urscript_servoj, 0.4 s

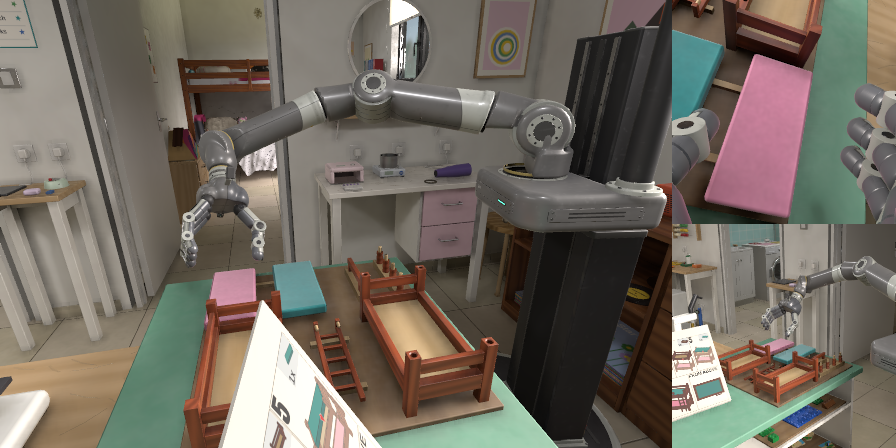R joints 20 75 41 47 -19 92 -58, 763 147 117, -15 75 -64, 92 35 19, 110, tips 0 -67 176, 30 65 178, 0 65 178, -30 65 178. Torso joints 749. Base. Camera 540 842 438, -1 -93 -36, -100 2 -2
servoj([0.3477, 1.3102, 0.7192, 0.8128, -0.3230, 1.6102, -1.0190])
rq_move(71)
set_thumb([0.000, -0.067, 0.176])
set_index([0.030, 0.065, 0.178])
set_middle([0.000, 0.065, 0.178])
set_ring([-0.030, 0.065, 0.178])
set_torso([0.749])
set_base([0.000, 0.000, 0.0000])

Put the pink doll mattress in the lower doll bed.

servoj([0.3544, 1.3277, 0.7200, 0.8698, -0.2967, 1.5276, -1.0076])
set_thumb([0.000, -0.068, 0.176])
set_index([0.030, 0.066, 0.178])
set_middle([0.000, 0.066, 0.178])
set_ring([-0.030, 0.066, 0.178])
set_base([0.000, 0.000, -0.0001])
